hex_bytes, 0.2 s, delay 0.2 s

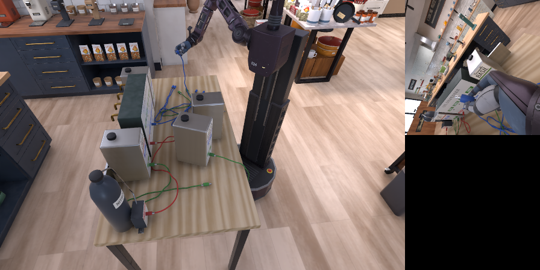R -152 609 1319, -14 0 -99, -89 44 12, 4, tips 12 28 105, 13 51 106, 5 38 53, -9 36 47, -18 35 42. Base. Camera 1830, 0 71 70, 100 0 0

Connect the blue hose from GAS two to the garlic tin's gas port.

8028037E380780C801FFF80C8008008008008008008008008008008008008008008BB8AE80B
